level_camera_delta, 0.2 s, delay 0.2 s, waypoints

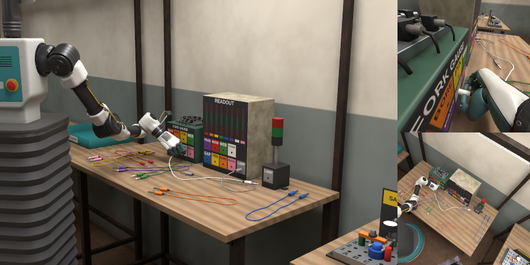R -80 553 2087, 43 84 32, 59 0 -81, 1, tips 16 35 105, 19 57 107, 7 45 63, -10 43 56, -22 42 51. Base. Camera 1435, 0 21 98, 100 0 0

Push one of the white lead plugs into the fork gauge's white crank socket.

R509497508501500500499t505527482i506475481m500500500r500500500l500500500 B500499500
